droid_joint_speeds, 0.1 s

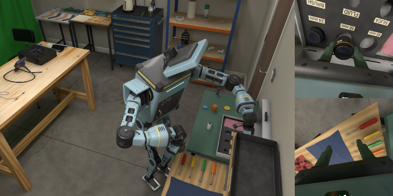R joints 103 56 -96 121 85 -84 53, 393 -245 979, 1 0 -100, -21 98 0, 70. L joints 96 33 -97 71 83 -75 67, 589 254 909, 8 4 -100, -46 89 0, 50. Torso joints 489. Base. Camera 959 -985 2192, -58 51 -63, 66 75 0

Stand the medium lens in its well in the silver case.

[-0.04, -0.02, -0.02, -0.03, -0.02, 0.02, -0.01, 0.37, -0.09, -0.04, -0.04, -0.06, -0.01, 0.07, -0.01, 0.60, 0.010, 0.000, 0.000, 0.00]
